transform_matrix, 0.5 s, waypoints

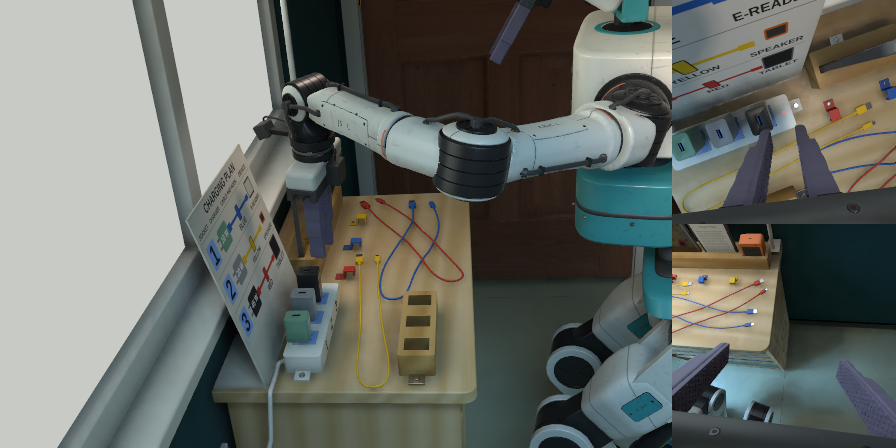R 327 -250 278, 46 23 -85, 19 -97 -17, 128. L 511 332 122, 8 -10 -99, 3 -99 10, 28. Camera 34 1361 709, 36 -82 -44, -93 -35 -10
right matrix: 0.866 0.186 0.464 0.327 0.082 -0.969 0.235 -0.250 0.493 -0.165 -0.854 0.278; gripper: 0.128
left matrix: 0.997 0.030 0.076 0.511 0.037 -0.994 -0.101 0.332 0.073 0.103 -0.992 0.122; gripper: 0.028

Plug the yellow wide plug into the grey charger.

right matrix: 0.866 0.186 0.464 0.327 0.082 -0.969 0.234 -0.250 0.493 -0.165 -0.854 0.278
left matrix: 0.840 -0.507 0.193 0.496 -0.402 -0.821 -0.405 0.265 0.364 0.263 -0.894 0.140
